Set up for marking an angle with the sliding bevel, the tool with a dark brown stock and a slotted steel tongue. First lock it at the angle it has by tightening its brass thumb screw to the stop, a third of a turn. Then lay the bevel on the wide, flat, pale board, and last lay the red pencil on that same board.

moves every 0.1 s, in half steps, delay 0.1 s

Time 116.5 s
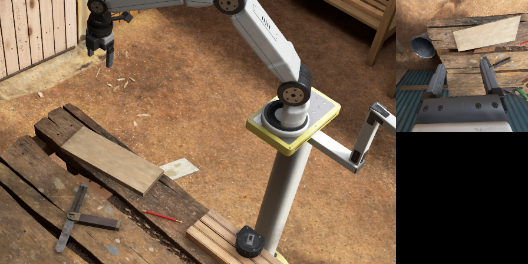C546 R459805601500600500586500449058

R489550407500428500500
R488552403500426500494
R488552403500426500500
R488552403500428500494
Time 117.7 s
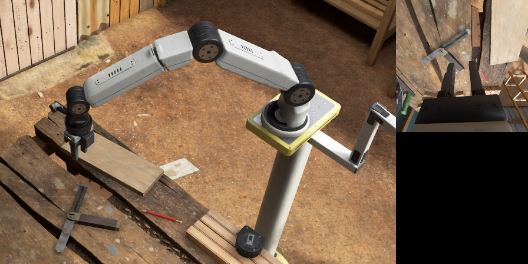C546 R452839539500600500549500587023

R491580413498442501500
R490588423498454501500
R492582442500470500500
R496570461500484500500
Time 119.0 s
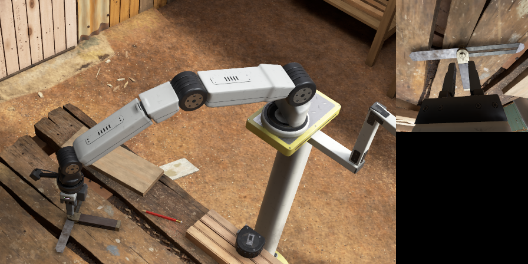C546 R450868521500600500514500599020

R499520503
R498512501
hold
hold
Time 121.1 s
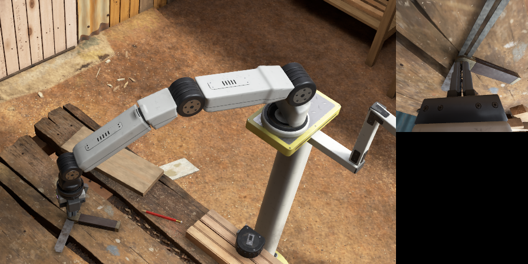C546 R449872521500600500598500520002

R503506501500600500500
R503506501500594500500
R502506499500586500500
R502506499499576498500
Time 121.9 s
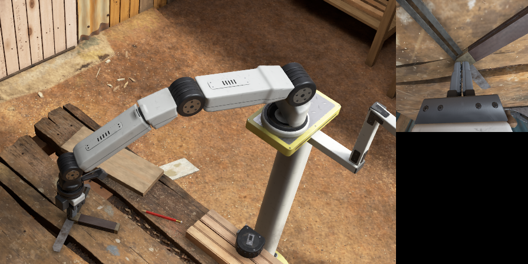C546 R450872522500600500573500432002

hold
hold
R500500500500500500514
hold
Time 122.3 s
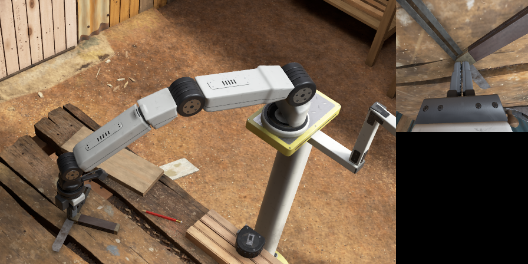C546 R449872521500600500573500431003

hold
hold
R500500500500500500505
R500488500
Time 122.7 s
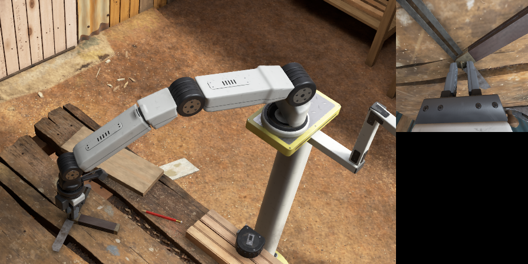C546 R449872521500600500573500431021

R502468499500502500507
R506460498500516500500
R516470497500538500506
R522486495500556500500
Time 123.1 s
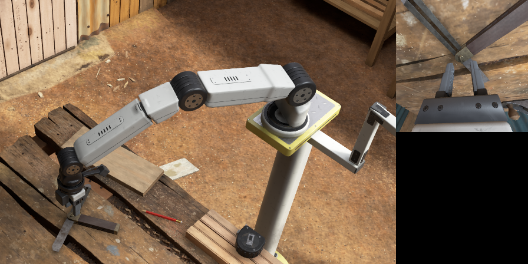C546 R451865521500600500563500422034

R525496494500564500506
R525502494500566500500
R525502494500568500506
R525502494500566500500
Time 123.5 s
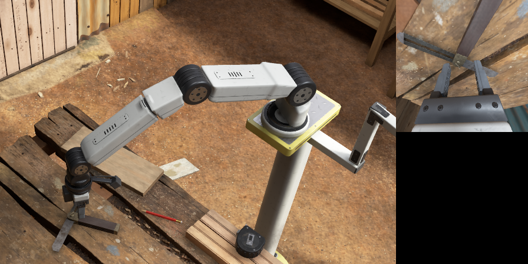C546 R456865520500600500521500402046

R523502495500562500500
R522502495500552500500
R515502495500540500500
R510500497500526500500
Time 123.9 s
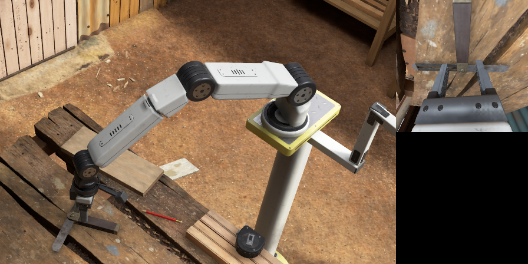C546 R461865519500600500482500402046

R504500499499512498503
hold
hold
hold
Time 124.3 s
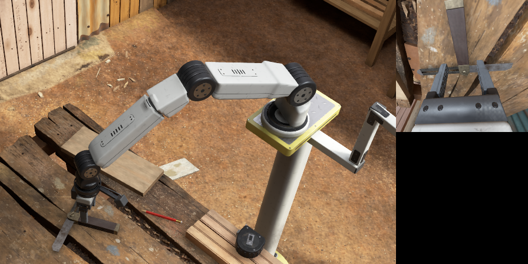C546 R461865519500600500477500403049

hold
R500522500
R502540499
R502546499
R500540500
R500530500
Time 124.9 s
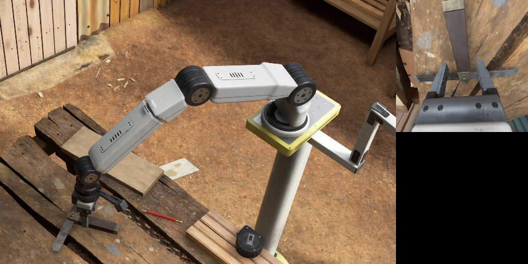C546 R461873519501600500477500403049

R500520500
hold
hold
hold
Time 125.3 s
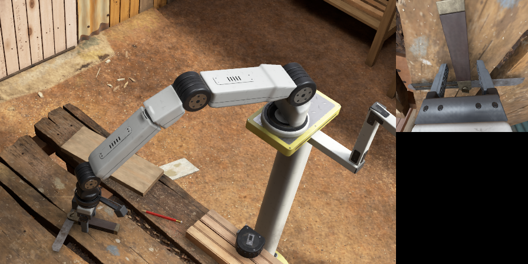C546 R461876519500600500477500403049

R500500500500500500468
hold
hold
hold
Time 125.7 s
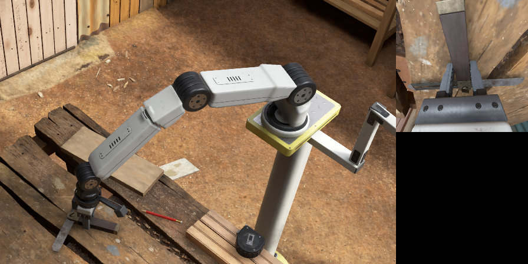C546 R461876519500600500477500403025

R500492500
R500476500
R498462501
R500456500
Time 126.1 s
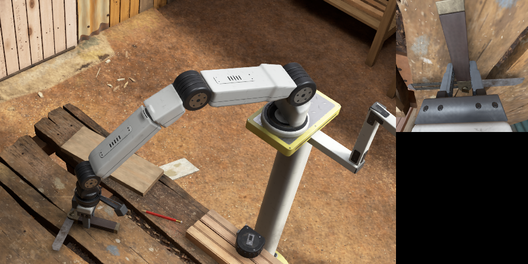C546 R461873519500600500477500403025

R500464500
R499480498
hold
hold
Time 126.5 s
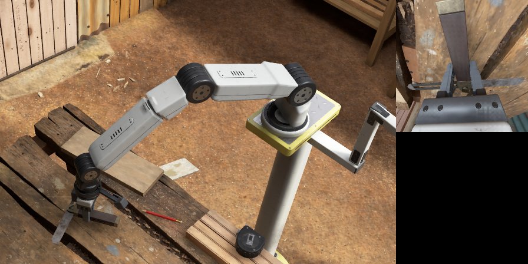C546 R461868519501600500477500403025

hold
R500480519
R501460542501502502500
R497456570501508502500
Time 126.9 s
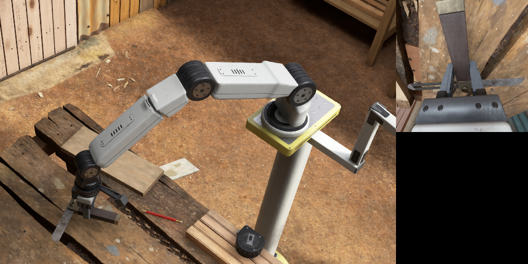C546 R461864523500600500477500403025

R498466593500514500500
R498480608499518498500
R498492614500520500500
R499498616500520500500
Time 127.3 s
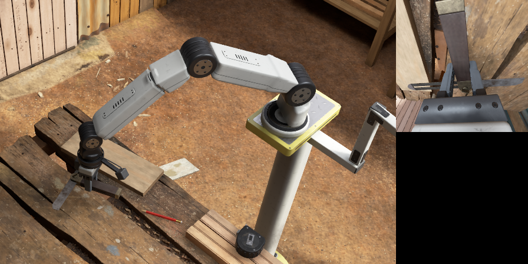C546 R461859541500600500467500406025

R499500616500520500500
R499506616502520499500
R498514612502518499500
R497530591500514500500
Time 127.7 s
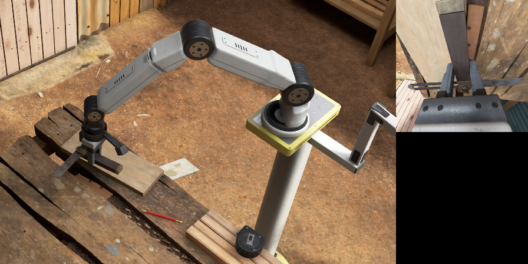C546 R460860568500600500452500412025

R500548565500508500500
R501550537
R499542517
R499526504
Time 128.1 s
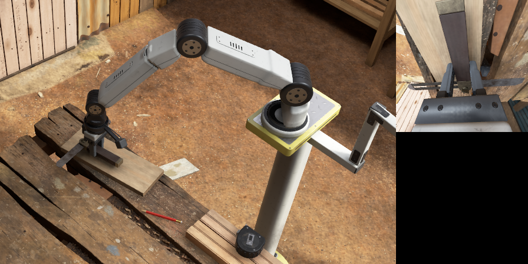C546 R460870578500600500449500414025

R501514502
R498504501
hold
hold
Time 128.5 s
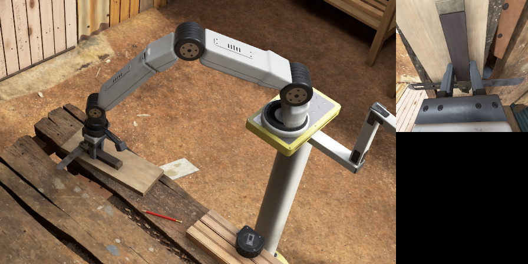C546 R460872578500600500449500414025

hold
R500502500500500500519
hold
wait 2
R502488499
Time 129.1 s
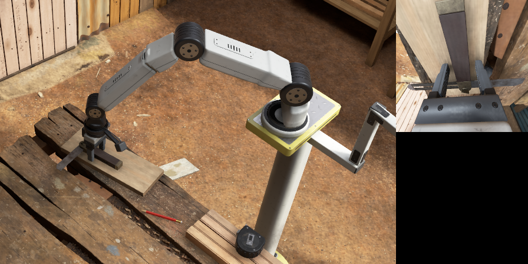C546 R460872578500600500449500414044

R503464497
R512444486
R530434469500498500497
R551442450500494500495
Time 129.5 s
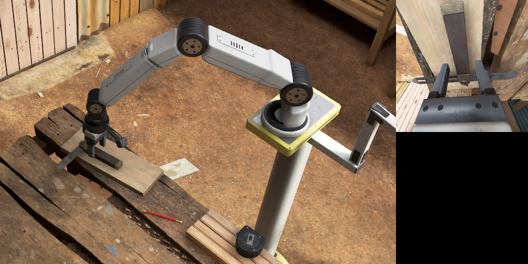C546 R462864576500600500449500414044

R569466432500490500500
R580486422500488500497
R584496419500486500500
R584500419500484500497
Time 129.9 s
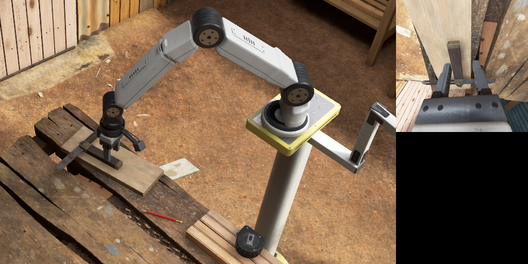C546 R477857562500600500456500410037

R582502420500484500500
R582502420499486498497
R581502418499486498500
R580510420500486500500
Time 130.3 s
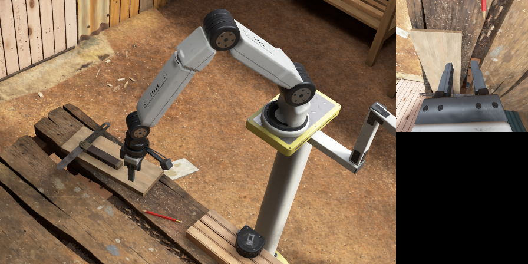C546 R494858545500600500466500406031

R576524428500488500500
R561534441
R542538460499496498500
R522530478500498500497
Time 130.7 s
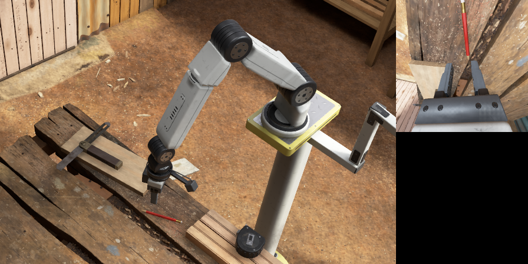C546 R508863530500600501473500404031

R508516491
hold
hold
hold
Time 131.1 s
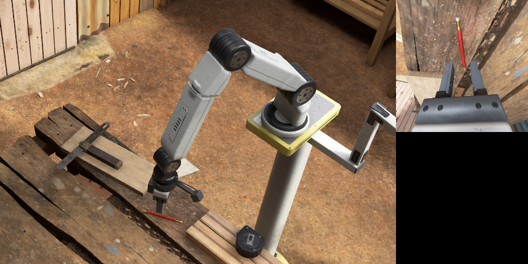C546 R510866529500600501473500404028

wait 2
R500524500
R502548499
R502550499
R501538497
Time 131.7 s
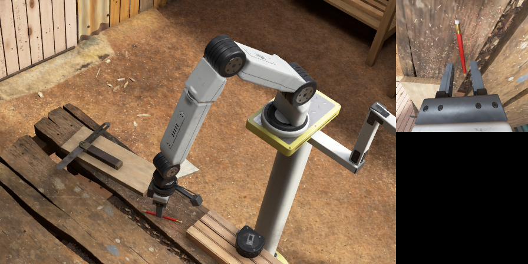C546 R510873529500600501473501404028

R500526500
R500514500
R500506500
hold
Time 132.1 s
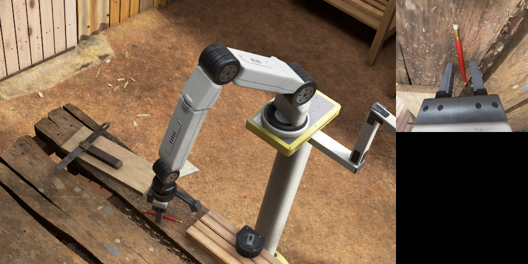C546 R511877528500600501473500404028

R500500500
R500500500499500498473
hold
R500500500
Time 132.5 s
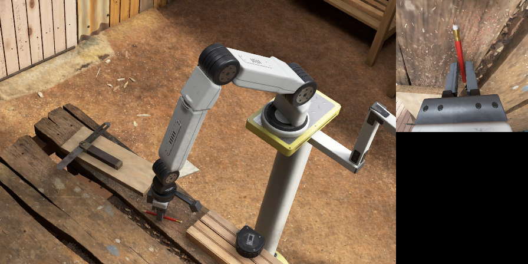C546 R511877528501600500473500404007

hold
R500496500
R500484500
R500470500
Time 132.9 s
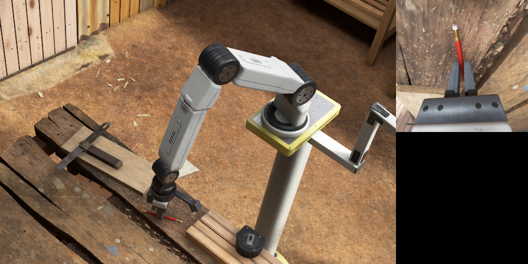C546 R511876528501600500473500404007

R500460500
R500460500
R500474500
R500490500
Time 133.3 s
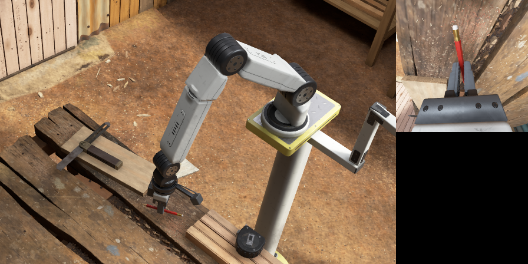C546 R511868528501600500473500404007

hold
hold
R492476515
R482452535501504502500
R465446563500510500500
